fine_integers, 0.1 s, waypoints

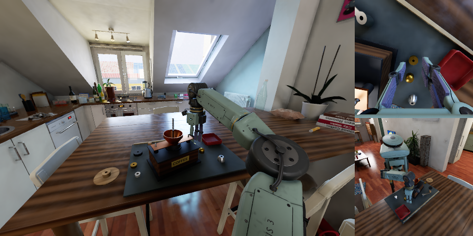R 789 53 53, 0 -1 -100, 85 -52 0, 39. Base. Head 13 19. Camera 247 21 352, 92 21 -32, 22 -97 0
78903,5311,5314,27367,15379,-100,3895,0,0,0,2256,3307

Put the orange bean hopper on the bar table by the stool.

78856,5573,11250,27327,15387,-45,7894,-3,6,2,2177,3322
